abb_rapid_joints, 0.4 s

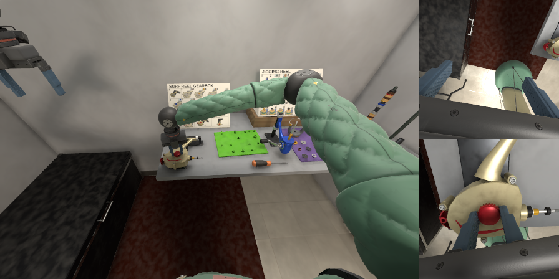R joints 93 16 -106 105 -90 75 -101, 642 126 886, 0 0 -100, 17 -98 0, 33. L joints 128 76 -106 112 107 -106 38, 603 499 1233, 0 0 -100, 0 -100 0, 110. Torso joints 648. Base. Head -4 41. Camera 128 -2 1417, 75 -5 -66, -7 -100 0
T_ROB_R: MoveAbsJ [93.5,16.0,-105.5,105.2,-90.3,75.1,-101.3], vmax, fine, tool0;
T_ROB_R: g_MoveTo 33.4;
T_ROB_L: MoveAbsJ [127.6,75.8,-105.6,112.4,106.6,-106.2,37.7], vmax, fine, tool0;
T_ROB_L: g_MoveTo 110.0;
Set_torso [647.9];
Set_base [0.0,0.0,0.0];
Set_head [-4.0,41.5];

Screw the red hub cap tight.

T_ROB_R: MoveAbsJ [92.0,16.1,-105.2,104.9,-91.5,75.4,-49.4], vmax, fine, tool0;
T_ROB_R: g_MoveTo 23.9;
T_ROB_L: MoveAbsJ [127.1,76.2,-106.0,112.9,106.0,-105.4,37.7], vmax, fine, tool0;
Set_torso [658.5];
